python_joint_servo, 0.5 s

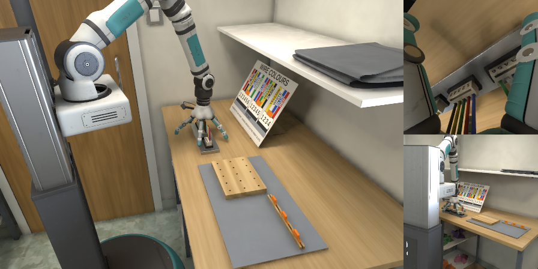R joints -13 51 109 5 24 23, 504 112 17, -8 2 -100, 97 -25 -8, 158, tips 0 -117 127, 113 -37 129, 69 94 130, -69 94 130, -110 -36 132. Torso joints 773. Base. Camera 23 -912 630, 37 80 -48, 90 -44 -4
arm.servo_j([-0.228, 0.882, 1.907, 0.084, 0.424, 0.402])
arm.gripper.move(0.158)
arm.move_thumb(0.000, -0.117, 0.127)
arm.move_index(0.113, -0.037, 0.129)
arm.move_middle(0.069, 0.094, 0.130)
arm.move_ring(-0.069, 0.094, 0.130)
arm.move_little(-0.110, -0.036, 0.132)
torso.move(0.773)
base.move(0.000, 0.000, 0.000)

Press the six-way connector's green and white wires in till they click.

arm.servo_j([-0.214, 0.816, 1.943, 0.080, 0.457, 0.394])
arm.move_thumb(0.000, -0.117, 0.128)
arm.move_index(0.112, -0.037, 0.129)
arm.move_middle(0.070, 0.095, 0.128)
arm.move_ring(-0.070, 0.095, 0.128)
arm.move_little(-0.113, -0.037, 0.128)
